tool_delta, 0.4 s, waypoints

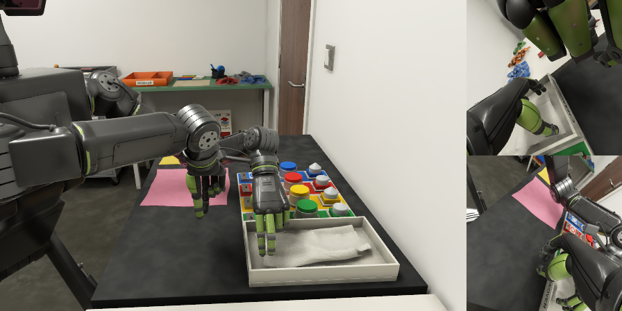R -78 381 613, 0 99 -15, 2 15 99, 12, tips 15 34 125, 24 61 126, 6 61 125, -10 40 66, -21 39 60. L 59 451 605, 4 99 -12, -4 12 99, 80, tips 15 1 125, 24 -94 126, 6 -95 125, -10 -40 66, -22 -39 60. Base. Camera 494, -1 38 92, 100 2 0

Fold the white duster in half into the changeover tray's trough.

R500500500500500500499t500500499i500500500m500500500r500500500l500500500 L499505499497500500476t500488500i500513500m500513500r500500500l500500500 B500500500
